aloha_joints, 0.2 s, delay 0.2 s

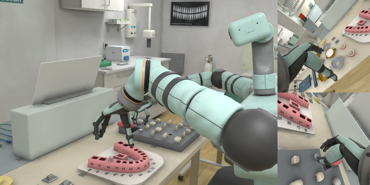R joints 86 66 -81 82 118 -50 -2, 616 -226 83, 0 0 -100, 72 69 0, 28, tips 13 20 104, 20 60 105, 5 60 105. L joints 99 131 -68 137 124 -77 56, 348 370 267, 0 0 -100, -100 0 0, 81, tips 13 10 103, 18 -89 104, 3 -90 105. Torso joints 219. Base. Camera -63 947 556, 50 -84 -23, -86 -52 2
[1.731, 2.288, -1.180, 2.397, 2.160, -1.351, 0.984, 1.00, 0.013, 0.010, 0.103, 0.018, -0.089, 0.104, 0.003, -0.090, 0.105, 1.499, 1.151, -1.406, 1.433, 2.060, -0.869, -0.029, 0.34, 0.013, 0.020, 0.104, 0.020, 0.060, 0.105, 0.005, 0.060, 0.105, 0.219, 0.000, 0.000, 0.000]

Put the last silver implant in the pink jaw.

[1.731, 2.287, -1.180, 2.397, 2.160, -1.351, 0.985, 1.00, 0.013, 0.010, 0.103, 0.018, -0.089, 0.104, 0.003, -0.090, 0.105, 1.494, 1.148, -1.407, 1.436, 2.051, -0.861, -0.027, 0.34, 0.013, 0.020, 0.104, 0.020, 0.060, 0.105, 0.005, 0.060, 0.105, 0.219, 0.000, 0.000, 0.000]
